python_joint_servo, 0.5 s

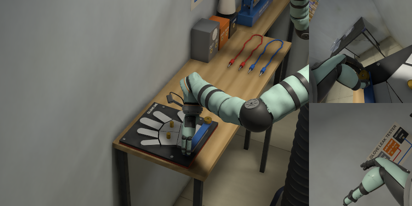R joints 44 15 -14 138 26 -91 148, 480 -73 482, 59 79 17, 81 -59 -5, 81, tips 13 -10 103, 18 89 104, 3 89 105. L joints 43 60 -51 89 104 -142 -160, 438 432 48, -1 1 -100, 39 -92 -1, 23, tips 13 -20 105, 20 -57 105, 5 -56 106. Torso joints 280. Base. Camera -44 1471 1096, 40 -69 -60, -87 -49 -2
right.servo_j([0.769, 0.255, -0.236, 2.408, 0.456, -1.588, 2.590])
right.gripper.move(0.081)
right.move_thumb(0.013, -0.010, 0.103)
right.move_index(0.018, 0.089, 0.104)
right.move_middle(0.003, 0.089, 0.105)
left.servo_j([0.758, 1.049, -0.887, 1.548, 1.815, -2.483, -2.788])
left.gripper.move(0.023)
left.move_thumb(0.013, -0.020, 0.105)
left.move_index(0.020, -0.057, 0.105)
left.move_middle(0.005, -0.056, 0.106)
torso.move(0.280)
base.move(0.000, 0.000, 0.000)

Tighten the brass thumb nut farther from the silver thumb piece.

right.servo_j([0.769, 0.255, -0.236, 2.409, 0.456, -1.589, 2.590])
left.servo_j([0.905, 1.018, -1.023, 1.307, 2.147, -2.509, -2.418])
left.gripper.move(0.036)
left.move_thumb(0.014, -0.014, 0.105)
left.move_index(0.020, -0.063, 0.105)
left.move_middle(0.005, -0.064, 0.105)
